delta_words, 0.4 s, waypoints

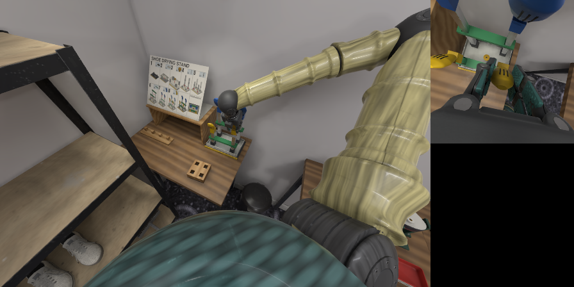R 98 501 568, 20 89 42, 89 1 -45, 35. Base. Head -25 48. Camera 752, 0 74 67, 100 0 0

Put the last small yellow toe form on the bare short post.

R right 2 down 13 away 1 tipaway 0 close 9 E500500
